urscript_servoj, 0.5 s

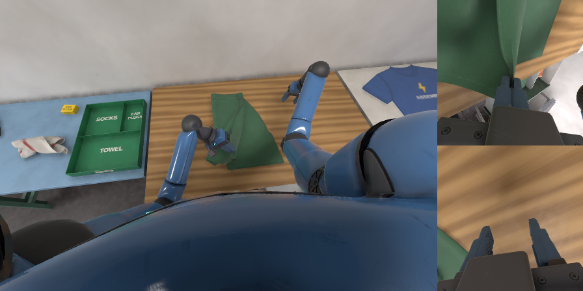R joints 33 34 80 8 -103 -10, 583 -504 247, 23 2 -97, -34 -94 -10, 55. L joints -31 8 111 46 -104 40, 355 -128 264, -26 -66 -71, -4 -72 69, 5. Torso joints 630. Base. Camera 91 -13 894, 42 -9 -90, -20 -98 0
servoj([0.5765, 0.5892, 1.3889, 0.1479, -1.7933, -0.1752]) # right
rq_move(106) # right
servoj([-0.5341, 0.1450, 1.9321, 0.8042, -1.8126, 0.6955]) # left
rq_move(243) # left
set_torso([0.630])
set_base([0.000, 0.000, 0.0000])

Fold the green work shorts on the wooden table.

servoj([0.5764, 0.5888, 1.3899, 0.1474, -1.7936, -0.1751]) # right
servoj([-0.4214, 0.0788, 2.0157, 0.8112, -1.8311, 0.7019]) # left
rq_move(255) # left
set_base([-0.002, -0.007, -0.0945])
